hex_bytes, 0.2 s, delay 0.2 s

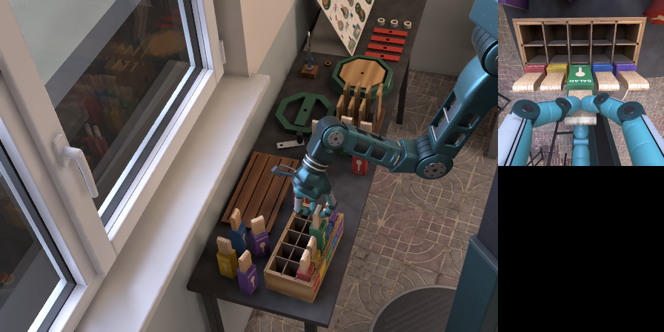R 51 1292 1027, 5 100 -1, 82 -3 58, 11, tips 0 -9 149, 7 4 150, -20 11 153. Base. Camera 1527, -7 73 68, 100 9 0

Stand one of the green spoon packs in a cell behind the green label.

8027FC809800800800FFF800800800800800800800800800800800800
